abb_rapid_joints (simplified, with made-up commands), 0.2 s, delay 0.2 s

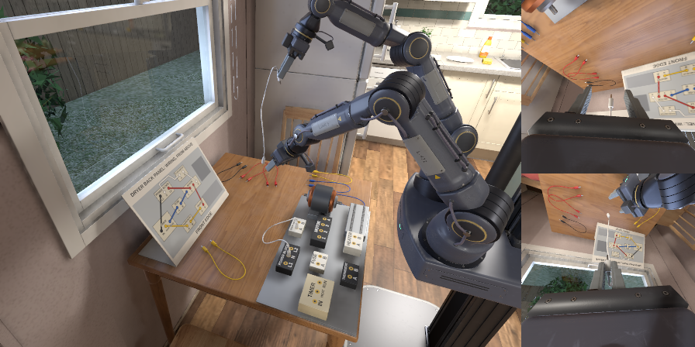R joints -25 42 0 33 -19 85 -3, 638 -70 560, 42 16 -89, -36 93 0, 11. L joints -22 50 -3 86 -27 16 9, 625 -22 243, 52 -30 -80, 51 86 0, 60. Torso joints 573. Base. Camera 363 881 837, 28 -78 -56, -94 -35 2
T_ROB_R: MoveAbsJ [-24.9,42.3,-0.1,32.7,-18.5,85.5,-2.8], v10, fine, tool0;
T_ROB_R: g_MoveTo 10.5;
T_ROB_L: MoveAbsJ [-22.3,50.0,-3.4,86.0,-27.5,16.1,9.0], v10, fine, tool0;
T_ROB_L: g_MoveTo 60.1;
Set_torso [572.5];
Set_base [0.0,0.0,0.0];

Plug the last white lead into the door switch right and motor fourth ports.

T_ROB_R: g_MoveTo 0.0;
